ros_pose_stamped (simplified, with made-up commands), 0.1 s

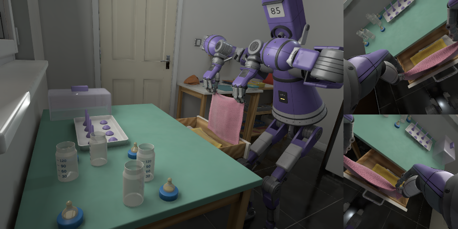R 398 -157 951, -32 0 -95, 95 0 -32, 0, tips 19 46 122, 26 57 126, 4 54 124, -13 51 121. L 396 35 951, -32 0 -95, -95 -1 32, 0, tips 16 -43 122, 20 -58 125, 4 -58 125, -12 -53 122. Base. Camera 1110 678 1142, -46 -83 -30, -88 47 7
right_pose: {position: {x: 0.3976, y: -0.1571, z: 0.9510}, orientation: {x: -0.696, y: -0.699, z: 0.117, w: 0.115}}
right_gripper: {position: 0.0000}
right_thumb: {thumb_x: 0.0185, thumb_y: 0.0464, thumb_z: 0.1218}
right_index: {index_x: 0.0261, index_y: 0.0573, index_z: 0.1259}
right_middle: {middle_x: 0.0042, middle_y: 0.0536, middle_z: 0.1240}
right_ring: {ring_x: -0.0126, ring_y: 0.0506, ring_z: 0.1213}
left_pose: {position: {x: 0.3962, y: 0.0355, z: 0.9514}, orientation: {x: 0.700, y: -0.695, z: -0.116, w: 0.116}}
left_gripper: {position: 0.0000}
left_thumb: {thumb_x: 0.0158, thumb_y: -0.0430, thumb_z: 0.1221}
left_index: {index_x: 0.0199, index_y: -0.0582, index_z: 0.1250}
left_middle: {middle_x: 0.0037, middle_y: -0.0576, middle_z: 0.1246}
left_ring: {ring_x: -0.0124, ring_y: -0.0532, ring_z: 0.1216}
base: {forward: 0.0000, left: 0.0000, turn_left: 0.000}

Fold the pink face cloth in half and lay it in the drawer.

right_pose: {position: {x: 0.3964, y: -0.1580, z: 0.9477}, orientation: {x: -0.696, y: -0.699, z: 0.116, w: 0.114}}
right_thumb: {thumb_x: 0.0192, thumb_y: 0.0689, thumb_z: 0.1099}
right_index: {index_x: 0.0200, index_y: 0.0384, index_z: 0.1175}
right_middle: {middle_x: 0.0048, middle_y: 0.0476, middle_z: 0.1209}
right_ring: {ring_x: -0.0126, ring_y: 0.0505, ring_z: 0.1213}
left_pose: {position: {x: 0.3958, y: 0.0356, z: 0.9480}, orientation: {x: 0.700, y: -0.695, z: -0.115, w: 0.116}}
left_thumb: {thumb_x: 0.0184, thumb_y: -0.0657, thumb_z: 0.1106}
left_index: {index_x: 0.0197, index_y: -0.0415, index_z: 0.1178}
left_middle: {middle_x: 0.0042, middle_y: -0.0500, middle_z: 0.1209}
base: {forward: 0.0001, left: -0.0003, turn_left: 0.000}
